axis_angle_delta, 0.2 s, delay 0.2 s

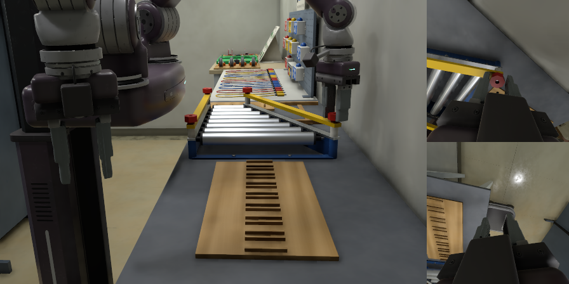R 102 -445 147, 0 0 -100, -92 -40 0, 40. L 506 36 108, 1 0 -100, 47 -88 0, 37. Base. Camera 315 -929 325, -9 95 -28, 100 9 -3

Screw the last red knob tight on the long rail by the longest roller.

right position: 0.0 0.0 0.0; rotation: -0.88 -0.48 0.00 0.1
left position: 0.0 0.0 -0.1; rotation: -0.01 0.00 1.00 51.5
base: 0.0 0.0 0.0
